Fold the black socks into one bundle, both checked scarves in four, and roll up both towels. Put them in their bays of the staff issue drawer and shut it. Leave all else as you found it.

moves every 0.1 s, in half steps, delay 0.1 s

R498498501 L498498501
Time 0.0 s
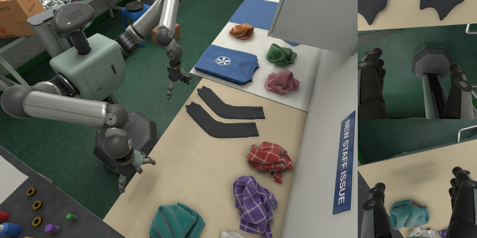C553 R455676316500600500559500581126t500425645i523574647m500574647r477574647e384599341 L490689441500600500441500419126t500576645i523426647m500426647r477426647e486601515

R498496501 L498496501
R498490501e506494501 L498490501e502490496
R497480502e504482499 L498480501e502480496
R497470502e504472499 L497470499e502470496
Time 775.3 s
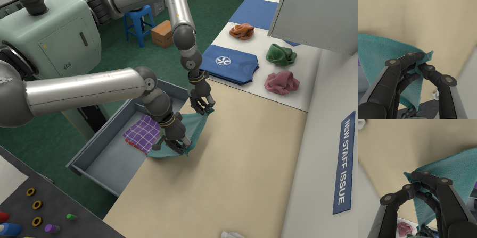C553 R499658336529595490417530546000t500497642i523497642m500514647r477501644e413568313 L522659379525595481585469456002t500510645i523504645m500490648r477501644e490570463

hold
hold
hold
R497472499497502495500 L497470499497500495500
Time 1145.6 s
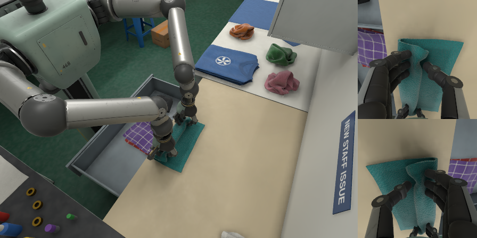C553 R480692347496600505412494547024t500479645i523523647m500522646r477522646e421584317 L502692385493600501588506453025t500521645i523480647m500478647r477477647e490584449

R502500499491500482500t500497500i500502500m500501500r500502500 L502500499491500482500t500502500i500497500r500499500
R502500499490500481500 L500500500490500481500t500502500i500497500m500499500r500499500
R502500499491500482500t500497500i500502500m500501500r500502500 L502500499491498482500t500502500
R501502497491500482500i500501500m500501500 L504502498492500484500t500503500i500498500m500498500r500499500
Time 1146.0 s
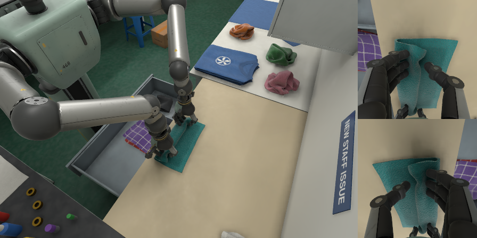C553 R480692346507600499412507547029t500477645i523525647m500524646r477525646e419583314 L502691385505600494588493453029t500523645i523476647m500476647r477475647e491583453

R503502496492500484500t500497500i500502500m500502500r500502500 L504502498492500484500m500499499
R503504496492502484500i500501500 L502502499492500484500t500503500i500497500m500498499r500498500
R502504499492500486500r500501501 L502502499492500486500
R502504499495500491500
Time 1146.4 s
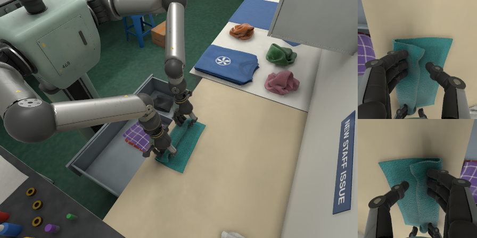C553 R481692346519598493414520547034t500474645i523527646m500526646r477527646e417583312 L503691385516598488586480454034t500526645i523474647m500474646r477474646e492582457

Ri500499500
Li500500499r500501500
Ri500498500r500499500 Li500501500m500501501
R499504498m500499501 Lm500502501r500502500
R499502498r500498500 L501500502i500501500
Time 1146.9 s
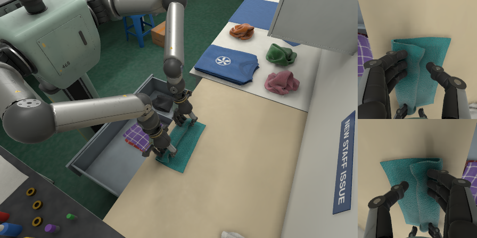C553 R482692346521597492414522547035t500473645i523527646m500526646r477527647e417583312 L503691384518597487586478454036t500527645i523473646m500473646r477473646e492582457

R501496497501500502500i500498501 L503494501501500502500i500501500r500502500
R501490497503500505500i500498501 L502490499503500505500i500501500m500502500r500502500
R499488498503500505500 L500488500505500504500
R498486501503500505500i500498500m500499500r500498500 L500484500505500504500i500502500r500502500
